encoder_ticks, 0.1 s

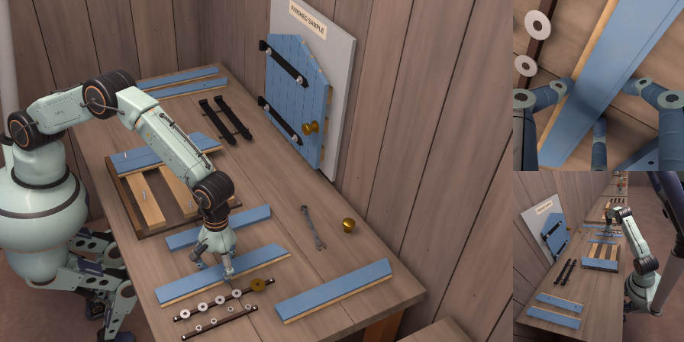R joints 61 46 68 8 58 -155, 284 -567 17, 0 -7 -100, -2 100 -7, 62, tips 0 -40 147, 32 20 147, -33 20 147. Torso joints 207. Base. Camera -29 -1363 1070, 35 68 -65, 89 -45 2
2744,2566,2820,2141,2708,279,62,0,-40,147,32,20,147,-33,20,147,207,0,0,2048

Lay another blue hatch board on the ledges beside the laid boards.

2745,2564,2818,2141,2715,279,44,0,-29,144,25,13,144,-26,14,144,207,0,0,2048
